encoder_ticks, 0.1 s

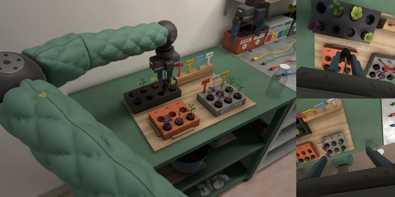R joints 120 51 -98 108 -68 98 -122, 700 -241 299, 0 0 -100, 0 -100 0, 110. L joints 120 35 -114 106 111 -77 67, 742 94 160, 1 0 -100, 5 -100 0, 30. Torso joints 558. Camera 124 388 670, 71 -25 -66, -38 -92 -6
3411,2623,930,3277,1276,3165,657,110,3411,2441,749,3253,3313,1167,2807,30,558

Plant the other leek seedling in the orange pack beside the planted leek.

3410,2623,930,3276,1275,3165,656,110,3427,2471,742,3339,3305,1181,2858,28,558
